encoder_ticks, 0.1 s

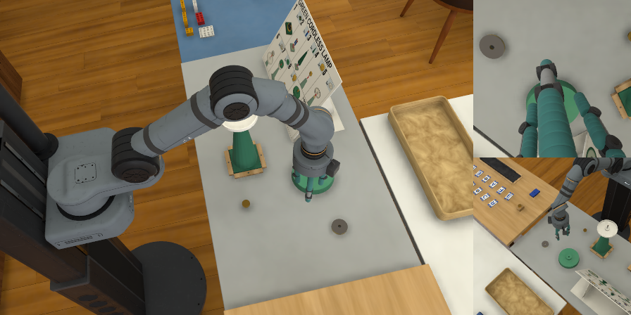R joints -1 5 50 90 -12 46 64, 633 -23 145, -1 0 -100, -98 -18 1, 61. Torso joints 864. Camera 420 -563 1244, 2 53 -85, 98 -19 -10
2031,2106,2622,3072,1910,2577,2774,61,864

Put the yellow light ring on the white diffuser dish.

2061,2107,2720,2951,1905,2593,2739,61,864
